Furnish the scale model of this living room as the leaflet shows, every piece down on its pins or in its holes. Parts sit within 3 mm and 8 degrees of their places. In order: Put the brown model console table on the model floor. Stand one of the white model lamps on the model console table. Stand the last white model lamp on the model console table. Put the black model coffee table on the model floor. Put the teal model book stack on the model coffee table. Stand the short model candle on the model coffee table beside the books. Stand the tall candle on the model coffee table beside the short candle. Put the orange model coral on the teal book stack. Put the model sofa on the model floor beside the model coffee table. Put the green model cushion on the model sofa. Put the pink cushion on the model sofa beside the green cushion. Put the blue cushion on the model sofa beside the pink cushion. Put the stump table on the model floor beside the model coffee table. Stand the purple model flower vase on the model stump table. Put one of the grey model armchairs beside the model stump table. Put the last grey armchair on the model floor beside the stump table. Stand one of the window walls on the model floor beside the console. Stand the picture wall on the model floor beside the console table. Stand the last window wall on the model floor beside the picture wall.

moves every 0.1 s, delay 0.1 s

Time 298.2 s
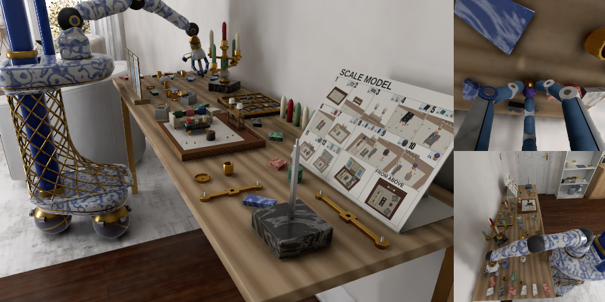C525 R462614782518597517486485598022t500481647i517509647m483510647e384517745

Rt500504499i495497498m504498498
Rt500501499i498499499m501499499
Rt500503499i496498498m504498498
hold
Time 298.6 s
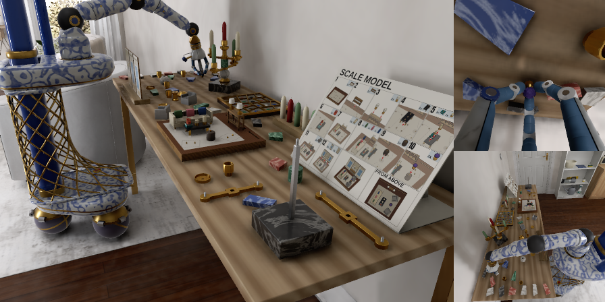C525 R462614782518597517486485598018t500483646i515508646m485509646e384517745

hold
R500499500m504498499
R500495500
R500488500
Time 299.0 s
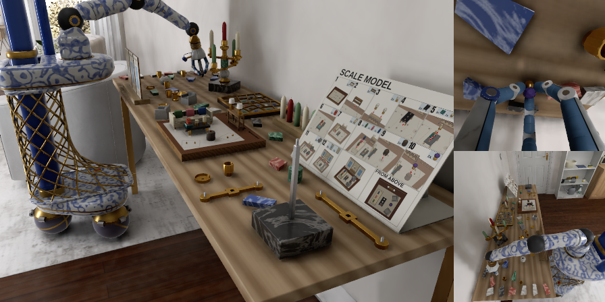C525 R462614782518597517486485598017t500484646i514508646m485508646e384517745

R500480499
R499475495
R497472490
R494474480
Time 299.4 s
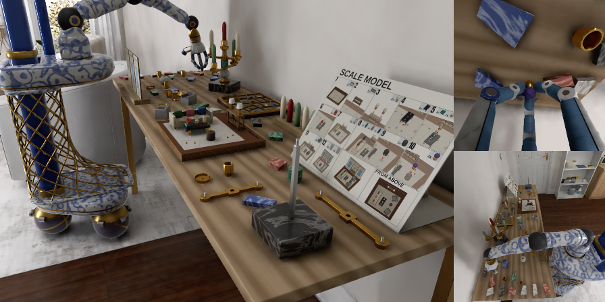C525 R462604781518597517486485598017t500484646i514508646m485508646e382511744

R492479470e491467489
R491485461e491467485
R489489456e493469481
R488490453
